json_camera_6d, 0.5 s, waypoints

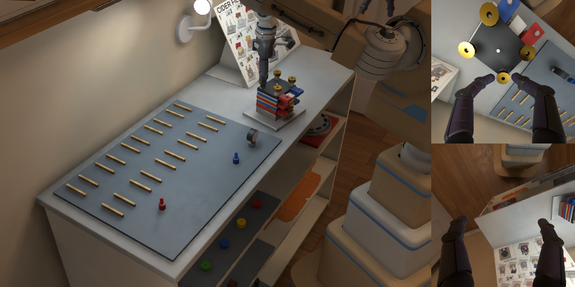R 503 -400 1482, 0 79 62, -85 33 -41, 126, tips 0 -74 146, 0 74 147. L 145 -198 1442, 0 78 62, -1 62 -78, 29, tips 0 23 146, 0 -23 147. Base. Camera 871, 0 -78 -62
{"right": {"position": [0.503, -0.400, 1.482], "rotation": [0.525, 0.525, -0.670, -0.851, 0.327, -0.410], "gripper": 0.126, "thumb": [0.000, -0.074, 0.146], "index": [0.000, 0.074, 0.147]}, "left": {"position": [0.145, -0.198, 1.442], "rotation": [1.000, 0.004, -0.004, -0.006, 0.620, -0.784], "gripper": 0.029, "thumb": [0.000, 0.023, 0.146], "index": [0.000, -0.023, 0.147]}, "base": [0.000, 0.000, 0.000]}

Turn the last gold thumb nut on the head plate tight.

{"right": {"position": [0.503, -0.400, 1.482], "rotation": [0.525, 0.526, -0.669, -0.851, 0.327, -0.410], "gripper": 0.126, "thumb": [0.000, -0.074, 0.146], "index": [0.000, 0.074, 0.147]}, "left": {"position": [0.145, -0.197, 1.442], "rotation": [1.000, 0.010, -0.014, -0.017, 0.620, -0.785], "gripper": 0.005, "thumb": [0.000, 0.006, 0.141], "index": [0.000, -0.001, 0.139]}, "base": [0.000, 0.000, 0.000]}
